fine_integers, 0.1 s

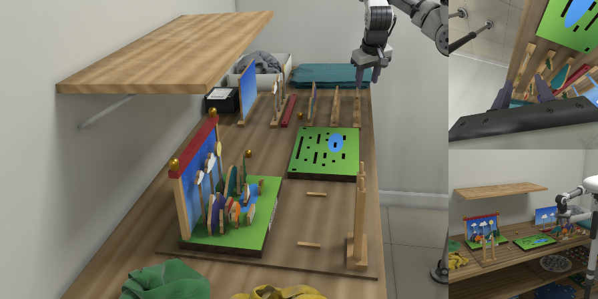R 500 76 175, 10 -34 -94, 84 53 -10, 46. Base. Camera 514 1434 635, 30 -84 -45, -95 -29 -9
50007,7602,17523,13631,25174,-3714,4595,0,0,0

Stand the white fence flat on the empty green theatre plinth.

50487,6880,15703,15215,23798,-4121,3495,2,-3,0
